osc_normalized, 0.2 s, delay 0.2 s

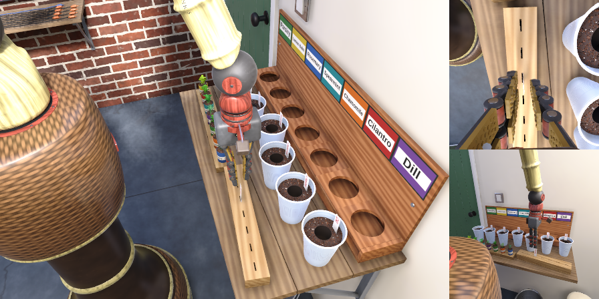R 429 -290 127, 1 1 -100, 93 -36 1, 16. Base. Camera 168 -741 722, 32 64 -70, 86 -50 -6

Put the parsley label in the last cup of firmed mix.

[-0.001, -0.003, 0.001, 0.000, 0.000, 0.000, 0.76, 0.000, 0.000, 0.000]
